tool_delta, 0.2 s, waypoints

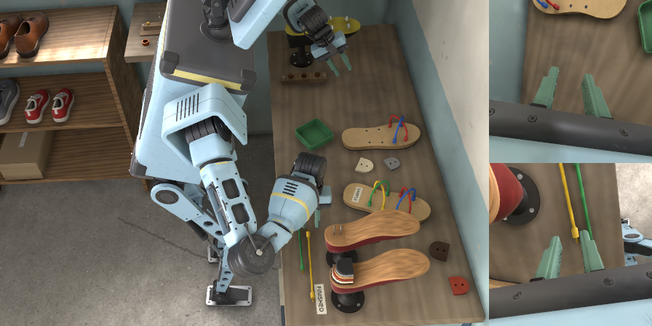R 101 1366 928, 0 98 -20, -100 1 1, 26. L 245 1242 1452, 48 87 -15, -88 48 -3, 33. Base. Camera 1440, -5 76 65, 100 7 0

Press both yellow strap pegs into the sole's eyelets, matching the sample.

R494501521500500501500 L500500501 B500500500
